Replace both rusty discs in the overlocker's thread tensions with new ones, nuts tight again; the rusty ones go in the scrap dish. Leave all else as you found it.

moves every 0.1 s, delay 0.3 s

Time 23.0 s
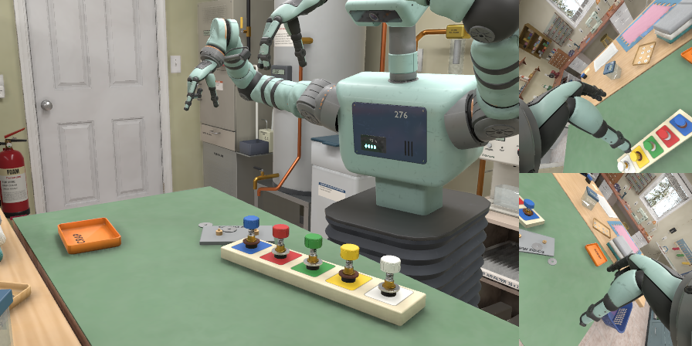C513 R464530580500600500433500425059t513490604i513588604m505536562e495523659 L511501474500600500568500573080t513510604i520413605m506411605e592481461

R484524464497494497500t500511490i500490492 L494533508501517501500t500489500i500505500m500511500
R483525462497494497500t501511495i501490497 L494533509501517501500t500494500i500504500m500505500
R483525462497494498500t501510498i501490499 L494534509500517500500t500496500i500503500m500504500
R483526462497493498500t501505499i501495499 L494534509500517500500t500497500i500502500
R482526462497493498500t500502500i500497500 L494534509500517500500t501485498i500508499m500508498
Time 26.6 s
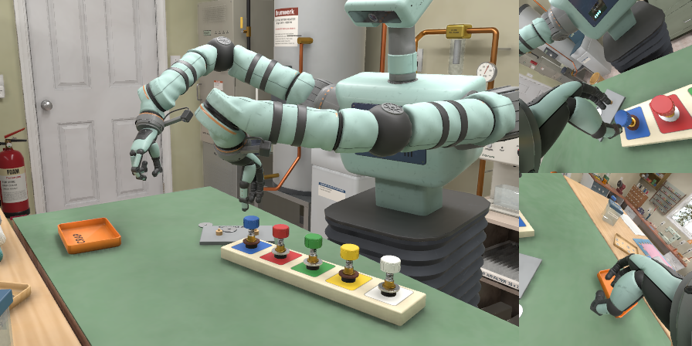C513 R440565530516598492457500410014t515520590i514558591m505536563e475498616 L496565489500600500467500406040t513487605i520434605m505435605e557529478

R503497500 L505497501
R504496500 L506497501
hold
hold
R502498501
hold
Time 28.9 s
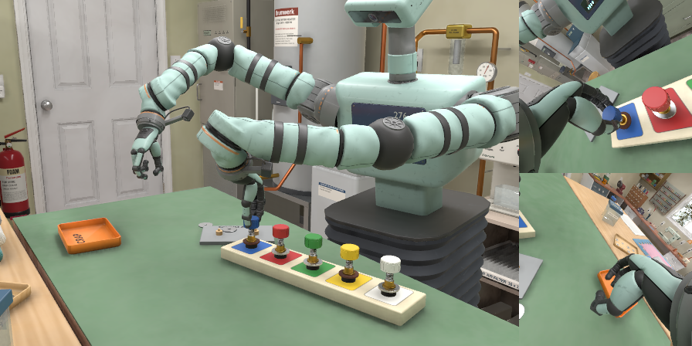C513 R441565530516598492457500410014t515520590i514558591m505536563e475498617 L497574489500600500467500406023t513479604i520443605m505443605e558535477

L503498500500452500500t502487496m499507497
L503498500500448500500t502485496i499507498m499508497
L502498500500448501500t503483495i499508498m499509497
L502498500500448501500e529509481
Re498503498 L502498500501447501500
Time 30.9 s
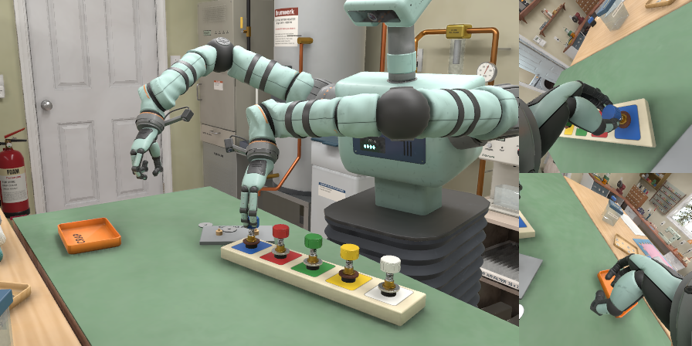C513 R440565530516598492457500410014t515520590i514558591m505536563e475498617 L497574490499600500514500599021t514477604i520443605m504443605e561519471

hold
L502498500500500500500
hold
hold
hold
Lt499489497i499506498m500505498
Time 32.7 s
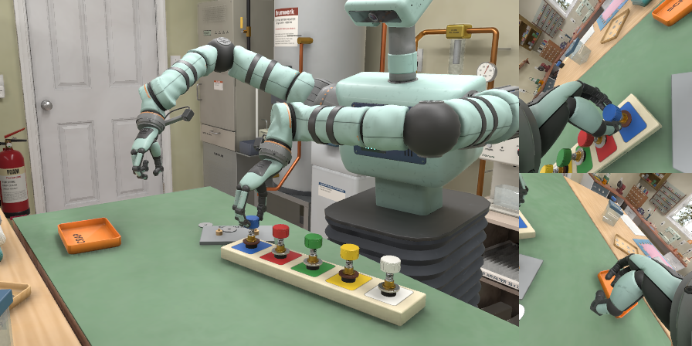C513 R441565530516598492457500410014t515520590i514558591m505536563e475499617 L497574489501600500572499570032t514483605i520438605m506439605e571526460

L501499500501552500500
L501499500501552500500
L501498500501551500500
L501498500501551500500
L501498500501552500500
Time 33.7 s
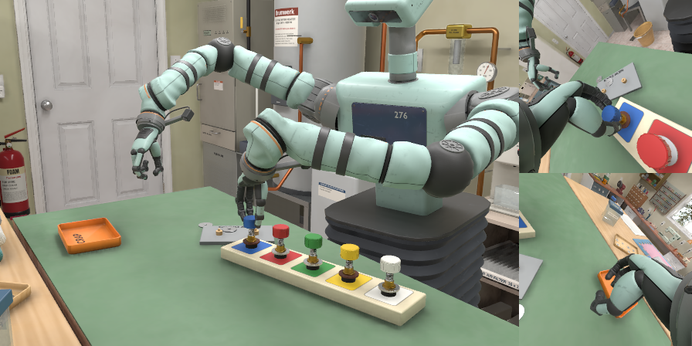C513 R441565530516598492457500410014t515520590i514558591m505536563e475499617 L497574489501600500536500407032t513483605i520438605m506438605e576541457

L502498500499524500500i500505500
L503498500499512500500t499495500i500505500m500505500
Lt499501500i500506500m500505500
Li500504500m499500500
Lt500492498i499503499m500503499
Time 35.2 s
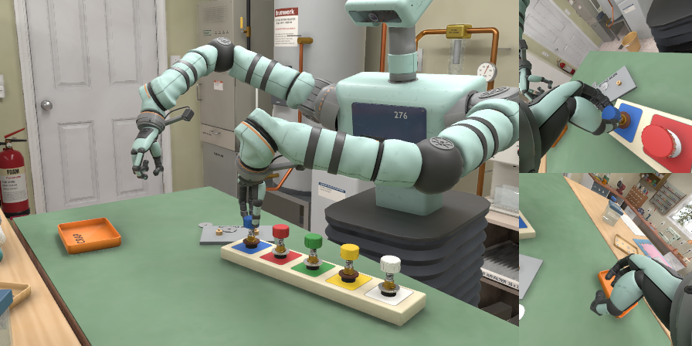C513 R441565530516598492457500410014t515520590i514558591m505536563e475499617 L497574489501600499540499409021t513477604i520445605m505444605e573541459

L502498499501448501500
L502498499500448501500
L502498499500447500500
L502498499500447500500
L502498499499447500500
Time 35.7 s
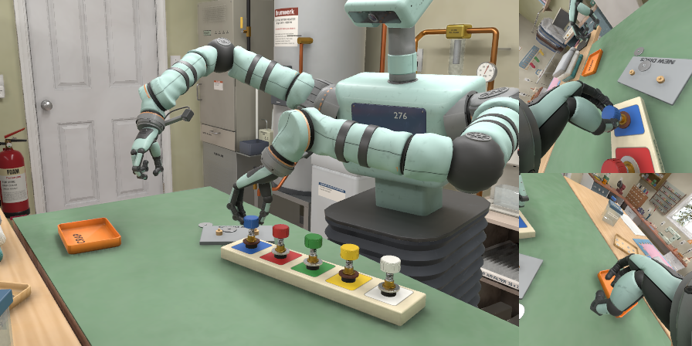C513 R441565530516598492457500410014t515520590i514558591m505536563e475499617 L497574490501600500597499474020t513477604i520444605m505443605e585537450

L502498499499447500500
L502498499499447500500
L503498499498447500500
L503497499498450499500t500487496i499509498m500507498
L503497499499461500500t499495499i500503499m500502499
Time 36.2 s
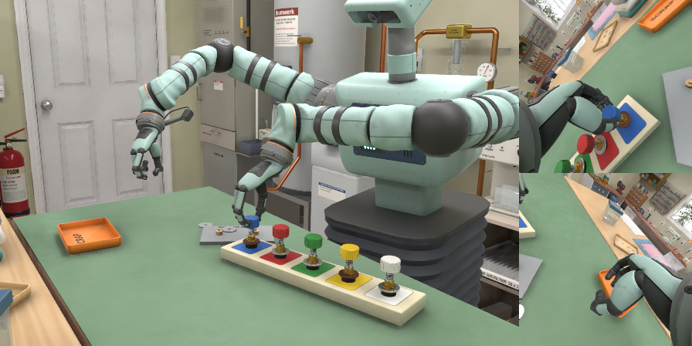C513 R441565530516598492457500410014t515520590i514558591m505536563e475499617 L497574490500600501567499574020t514477604i520444605m505443605e573525457

L503497499499475500500t499500500i500499500m500499500
Lt499501500i500498500m500498500
L503498500500500500500t499501500i499498500m500498500
L502498499500509500500t499501500i499497500m500497500
L502498499500518500500t499503500i499496500m500496500e506514486
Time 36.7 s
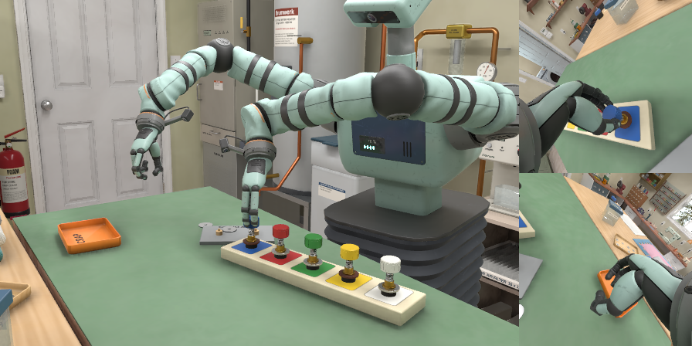C513 R441565530516598492457500410014t515520590i514558591m505536563e475499617 L497574489500600500504500600024t515479605i521443605m505443605e561512474

L502499500500532500500t499503499m500498500
L502499500500545500500t499503499i500498500
L502499500500551500500
L501498500500552500500t499501500m500499500
L501498500500552500500
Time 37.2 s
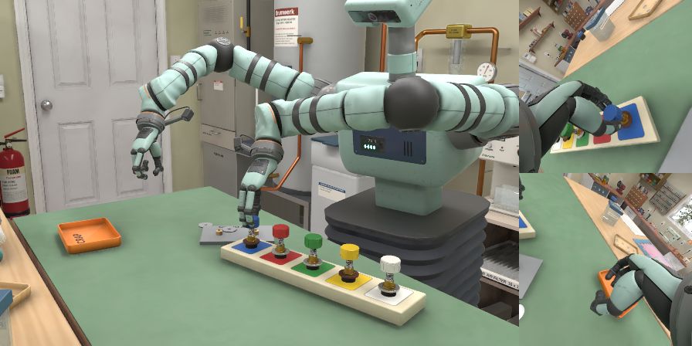C513 R441565530516598492457500410014t515520590i514558591m505536563e475499617 L497574489500600500540500592031t515482604i520438606m505439605e564517468

L501499500500552500500
L501499500501552500500
L501499500501552500500
L501499500501552501500
L501498500501551501500
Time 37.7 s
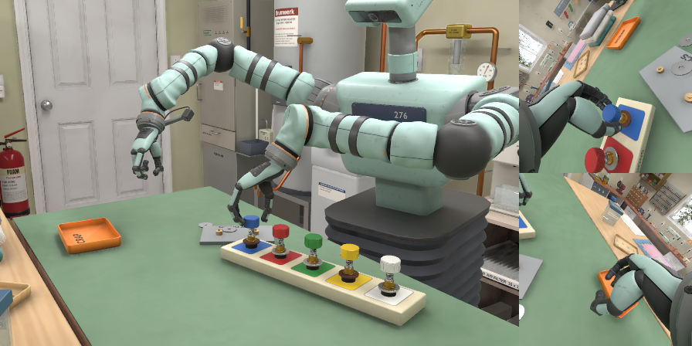C513 R441565530516598492457500410014t515520590i514558591m505536563e475499617 L497574489501600499598499518033t514484604i520438606m505438605e580533452

L501498500501551500500t499500501
L501499500500552500500
L501499500500553500500t499500500
L501498501500552500500
L501498501500552500500
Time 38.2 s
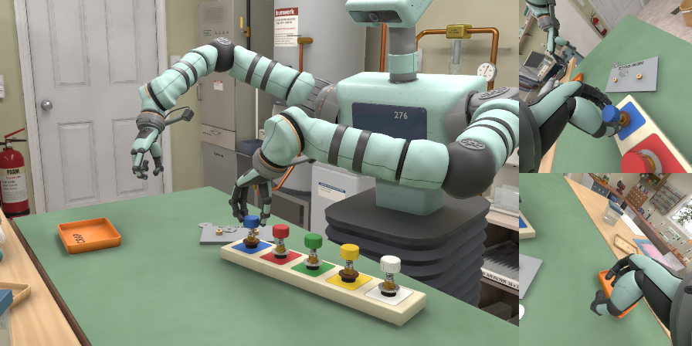C513 R441565530516598492457500410014t515520590i514558591m505536563e475499617 L497574489501600499570499428033t513484605i520438606m505438605e582540452

L502498501500550500500t500497500i500504500m500502501
L502498501500538500500t500495500i500506500m500504500
L502498501499524500500m500505500
L503498500498512500500t500495500i500506500m500505500
Lt500501500i500506500m500505500
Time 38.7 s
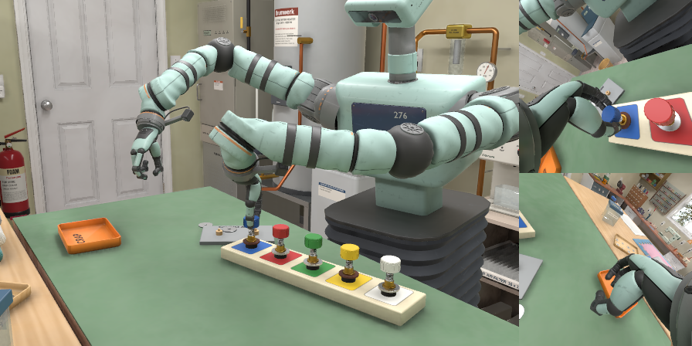C513 R441565530516598492457500410014t515520590i514558591m505536563e475499617 L497574489500600501482501402031t513483604i520440606m505439605e564536469

Li500501500m500505500
Lt500494499i500503499m500502499
L502499499499499500500t501486497i499506498m500504498
L502499499500493500500t502479494i499510496m500507496
L503498500500484501500t502480494i499511496m500508496
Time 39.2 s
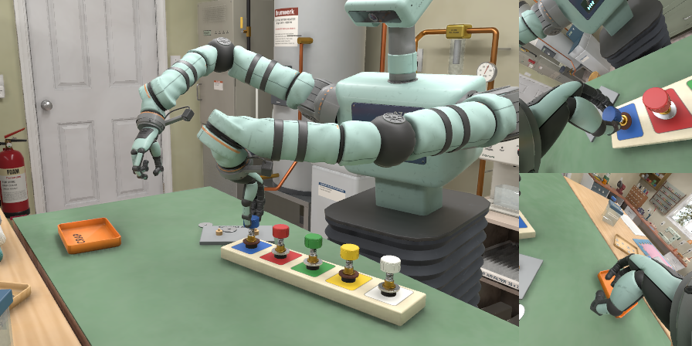C513 R441565530516598492457500410014t515520590i514558591m505536563e475499617 L497574489500600500467500406025t513482605i520444606m505444606e558533476

L503498500500468501500i498512496m499509496
L503498500500454500500i498511497m499509497
L503498500500448500500
L502498500500448501500
L502498499500448501500
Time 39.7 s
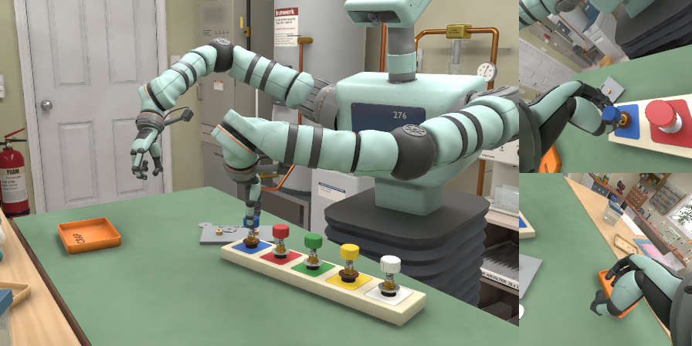C513 R441565530516598492457500410014t515520590i514558591m505536563e475499617 L497574489500600499502499400021t512478604i520445605m505444605e565537467

L502498499501447501500
L502498500501447501500
L503498500500447501500
L503498500500447501500e497483500
L502498500500447501500
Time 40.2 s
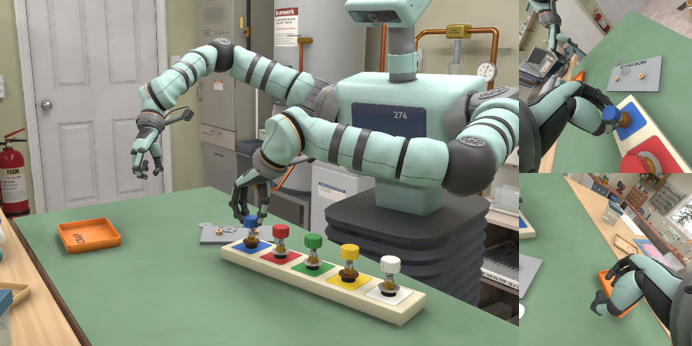C513 R441565530516598492457500410014t515520590i514558591m505536563e475499617 L497574489501600499585499447021t512478604i520444606m505444605e583539451

L502498500500447501500t503483495i498513496
L503498500500447501500
L502498500500447500500
L502498500500447500500
L503498500499448500500
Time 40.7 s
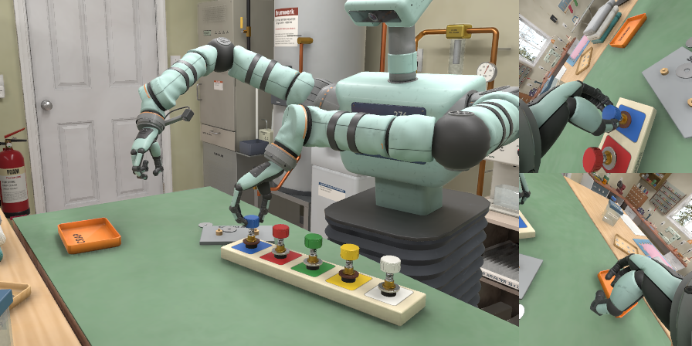C513 R441565530516598492457500410014t515520590i514558591m505536563e475498617 L497574489500600500594500533021t513478604i520444606m505444605e580529452

L502498500499450500500t501486496i498510497m500506497
L502498500499462500500t500495499i499503499m500502499
L502497500499476500500t499500500i500499500m500499500
L503498500500489500500t500501500i500498500m500498500
L503498500500499500500t500501500i500498500m500498500
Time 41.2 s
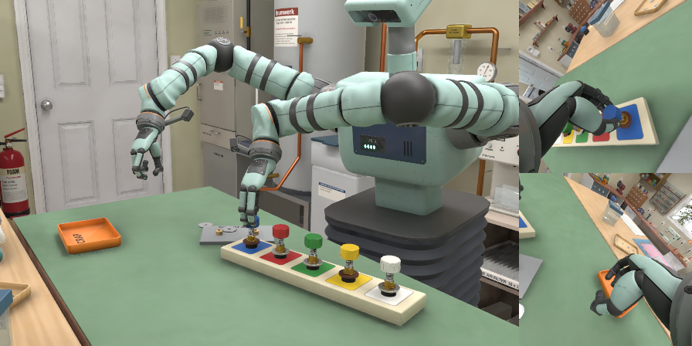C513 R441565530516598492457500410014t515520590i514558591m505536563e475498617 L497574489500600500518500598021t514478604i520444606m505445605e563515469

L502498500500509500500t500502500i500498500m500497500
L501498500500518500500t499504500i500495500m500496500
L501499500500532500500i500496500
L502499500500545500500t499502500m500497501
L502499500500550500500t499500500
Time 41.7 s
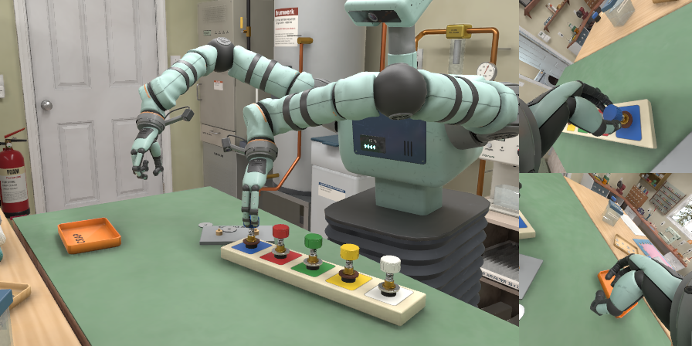C513 R441565530516598492457500410014t515520590i514558591m505536563e475498617 L497574489500600500509500600026t515481605i520441606m505442605e561512474

L502498499500551500500m500499500
L502498500501552500500
L501499500501552501500
L501499500501552501500
L501499500500552500500
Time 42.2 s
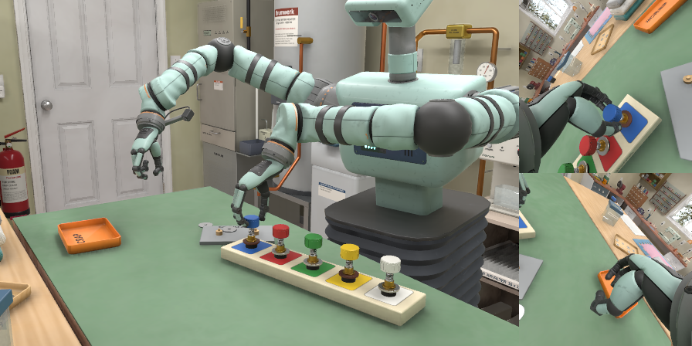C513 R441565530516598492457500410014t515520590i514558591m505536563e475498617 L497574489501600499584499555033t513483605i520437606m505438605e574525457

L501498500501552500500
L501498500501552500500
L501498500501552500500
L501499501501552500500
L501499501500552501500
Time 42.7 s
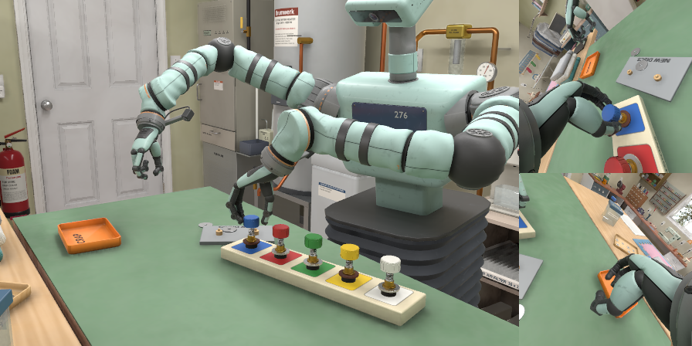C513 R441565530516598492457500410014t515520590i514558591m505536563e475499617 L498574489501600499592499460033t513483605i520437606m505438605e585536450

L501498501500552501500
L501498501500552500500
L501498501500549500500t499497500i500504500m500502500
L502498501499538500500t499495500i500506500m500505500
L503498501499524500500t500495500i500506500
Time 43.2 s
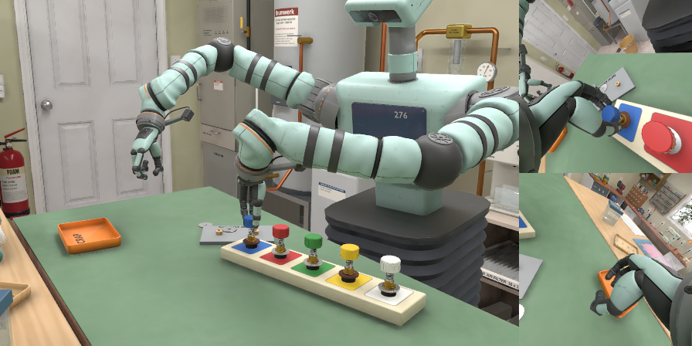C513 R441565530516598492457500410014t515520590i514558591m505536563e475499617 L497574489500600500517500401033t513483605i520437606m505438605e573539459

L503498500499512500500t500495500i500507500m500505500
Lt500500499i500507500m501505500
Lt500497499i499503499m500501500
Lt501489497i499505498m500504498
L502498499499498500500t502481495i498508497m500507497
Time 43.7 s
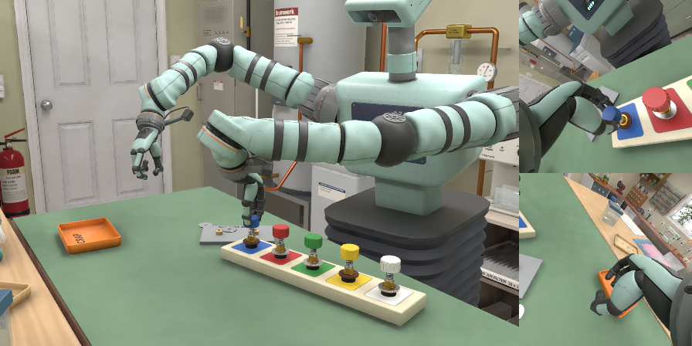C513 R441565530516598492457500410014t515520590i514558591m505536563e475498617 L497574489500600501467501406024t513480605i520444606m505443605e559533476

L502498500499492500500t502480494i499510497m500508497
L503498500499484500500m500509497
L503498500500469500500t501482495i498511497
L502498500500455500500i498510497
L502498500500448501500
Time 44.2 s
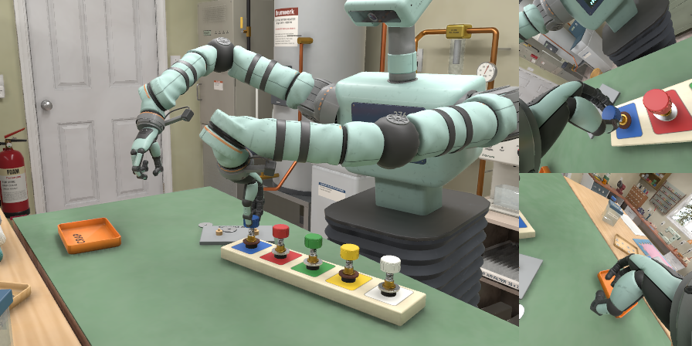C513 R441565530516598492457500410014t515520590i514558591m505536563e475498617 L497574489500600500475500403021t513478604i520445606m506443605e560533474

L502498499500447501500
L502498499500447501500
L502498500500447501500
L502498500500448501500
L502498499500448501500
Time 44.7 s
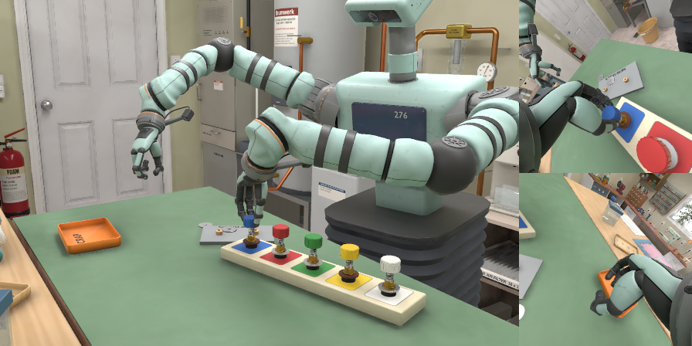C513 R441565530516598492457500410014t515520590i514558591m505536563e475498617 L497574489501600499558499418021t513478604i520444606m506443605e577540456

L503498500500448501500
L503498500500447500500
L502498500500447500500
L502498500500447501500
L502498499499447501500
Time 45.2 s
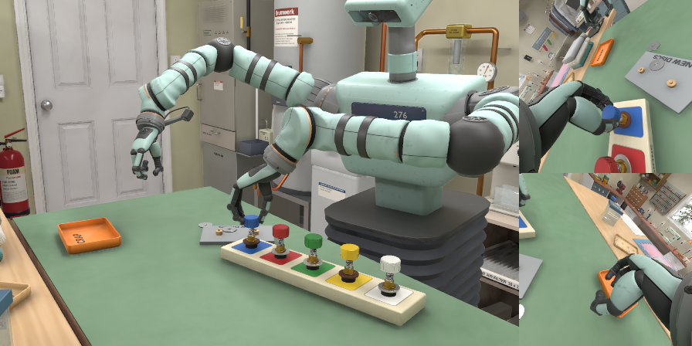C513 R441565530516598492457500410014t515520590i514558591m505536563e475498617 L497574489500600499600500493021t513477604i521444606m506443605e584531450

L502498499499447500500
L502498500499447500500
L503498500499450500500t500487496i499508497m499507497
L503497499499462500500t500496499i499503499m500502499
L503497499500476500500t499500500i500499500m500499500
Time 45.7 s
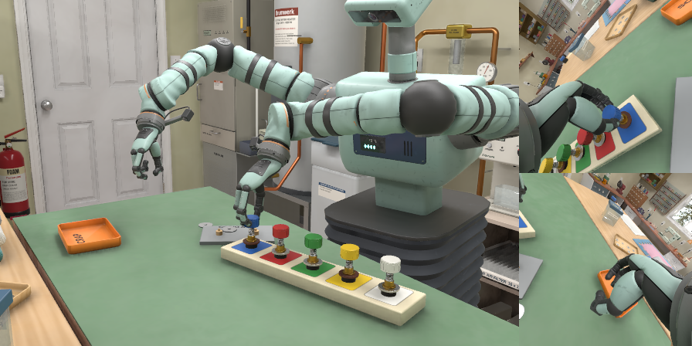C513 R441565530516598492457500410014t515520590i514558591m505536563e475498617 L497574489500600500559500581021t514477604i521444606m506443605e569518462

L503497500500489500500t500501500i500498500m500498500
L503498500500499500500t500501500i500498500m500498500
L502498500500509500500t500501500i500498500m500497500
L502498500500518500500t499504500i499495500m500496500
L502499500500533500500t498504500
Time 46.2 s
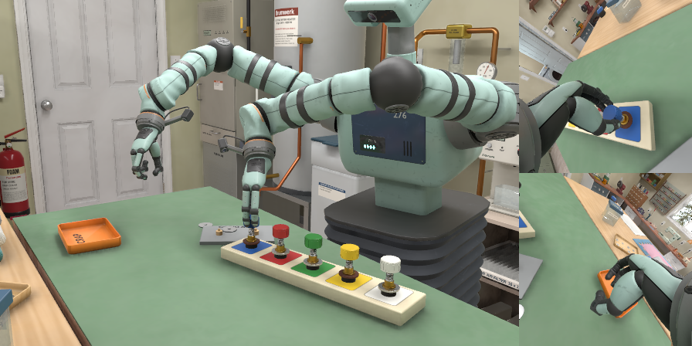C513 R441565530516598492457500410014t515520590i514558591m505536563e475498617 L497574489500600499503501600025t515480605i521442606m506442605e560509476

L501499500501545500500i499497500e525529461
L501499500501550500500t499501500
L502499499500552500500
L502498500500552501500i500501500
L501498501501552500500
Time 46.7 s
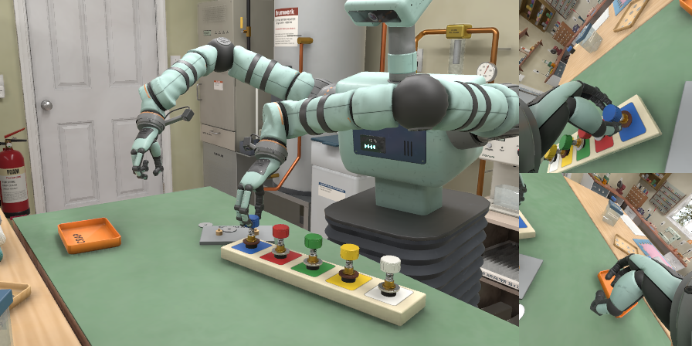C513 R441565530516598492457500410014t515520590i514558591m505536563e475498617 L497574489501600500556500583034t513484605i520437606m506438605e567516465

L501499500501552500500
L501499499501552500500
L501499500501552500500
L501498500501552500500
L501498500501552501500
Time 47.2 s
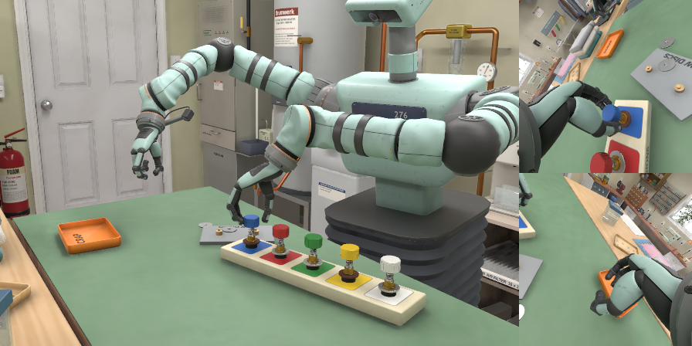C513 R441565530516598492457500410014t515520590i514558591m505536563e475498617 L497574489501600499600499508033t513484605i520438606m506438605e583531450

L501498500501552501500
L501499501500552500500
L501498501500552500500
L501498501500552500500
L502498501500549500500t499497500i500503500m500502500
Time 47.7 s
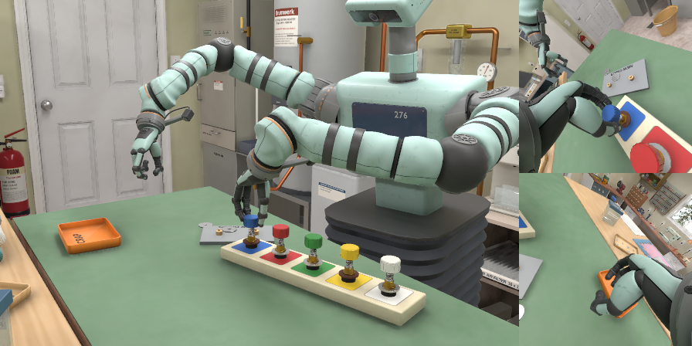C513 R441565530516598492457500410014t515520590i514558591m505536563e475499617 L497574489500600499562499422033t513484605i520438606m506438605e580539453

L502498501499538500500t499494500i500506500m500505500
L502498501499525500500
L503498500499512500500t500495500i500506500m500505500
Lt500500499i500506499m500505500
Lt500498499i500502499m499500500
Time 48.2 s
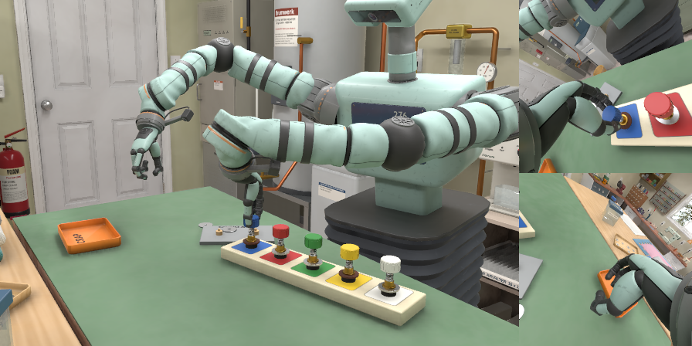C513 R441565530516598492457500410014t515520590i514558591m505536563e475498617 L497574489500600501473501404027t513481605i520442606m506440605e561534472

Lt500490498i499504499m500503499
L502498500499499500500t501483496i499507498m500506498
L502498500499493500500t502479494i499510497m500509497
L502498501500484500500
L502498501500468500500i498511497m499509496
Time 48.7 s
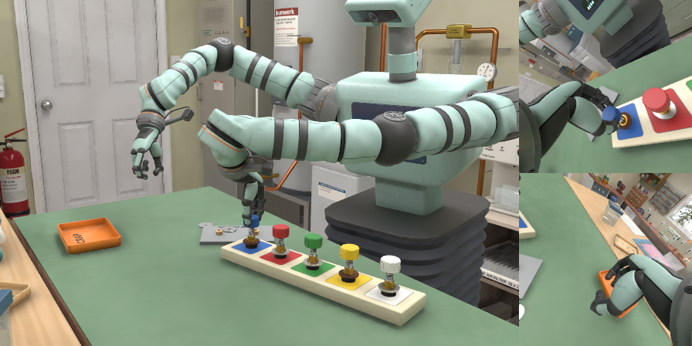C513 R441565530516598492457500410014t515520590i514558591m505536563e475498617 L497574489500600500467500405023t513479604i520444605m505443605e559533476

L503498500500455500500i498510497
L503498500500449501500
L502498500500447501500
L501498499500448501500
L501498499500448501500
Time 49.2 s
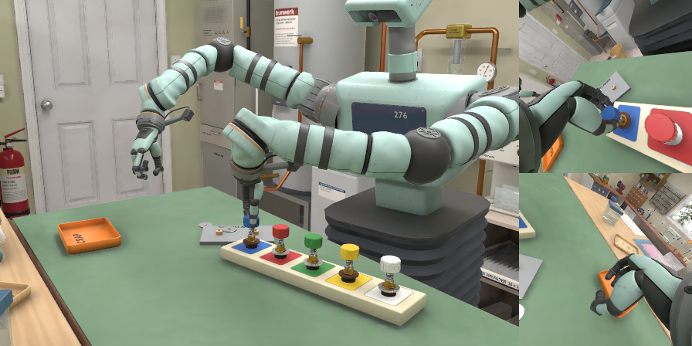C513 R441565530516598492457500410014t515520590i514558591m505536563e475498617 L497574489501600499522499402021t512478604i520445605m505443605e569537463

L502498499500448501500
L502498499500447501500
L502498499500447501500
L502498499500447501500
L502498499500448501500
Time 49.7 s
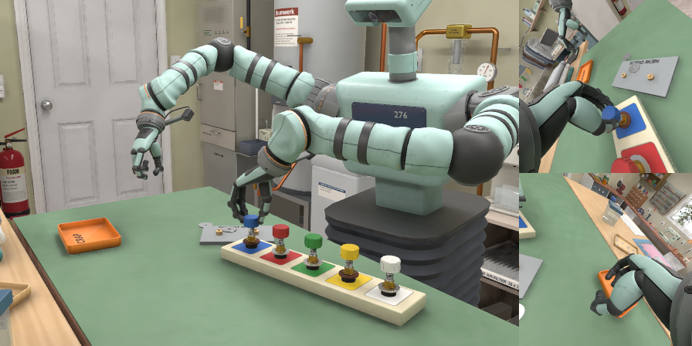C513 R441565530516598492457500410014t515520590i514558591m505536563e475498617 L497574489501600499594499465021t513477604i521445605m505443605e584535450

L502498499499447500500
L502498499499447500500
L502498499499447500500
L503498498499447500500
L503497498498449499500t501487497i498509498m500507498
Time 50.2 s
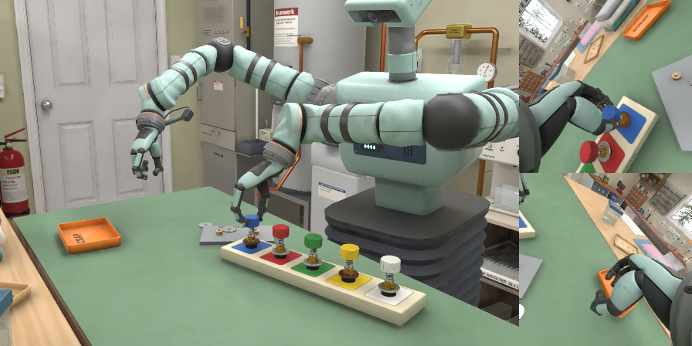C513 R441565530516598492457500410014t515520590i514558591m505536563e475498617 L497574490500600501581499559021t513477604i521444605m505443605e577522455

L503497499498461499500t499495499i499503499m500502499
L503497499498475500500t499500500i500499500m500499500
L503498499499489500500t499501500i500499500m500498500
R503497500 L503498499499499500500t499501500i500498500m500498500
L503497499499509500500t499502500i500498500m500497500
